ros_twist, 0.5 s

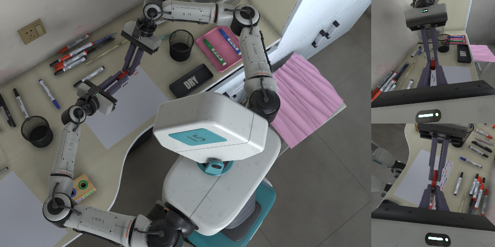R 518 -162 871, -2 57 -82, 100 4 0, 14. L 516 -123 879, 3 -91 -42, -100 -3 0, 14. Base. Camera 15 337 2335, 14 -30 -94, -80 -60 7

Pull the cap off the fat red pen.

right_twist: {linear: {x: -0.003, y: -0.027, z: -0.018}, angular: {x: 0.00, y: 0.00, z: 0.00}}
right_gripper: {position: 0.000}
left_twist: {linear: {x: -0.006, y: 0.074, z: 0.026}, angular: {x: 0.00, y: 0.00, z: 0.00}}
left_gripper: {position: 0.000}
cmd_vel: {linear: {x: 0.000, y: 0.000}, angular: {z: 0.000}}
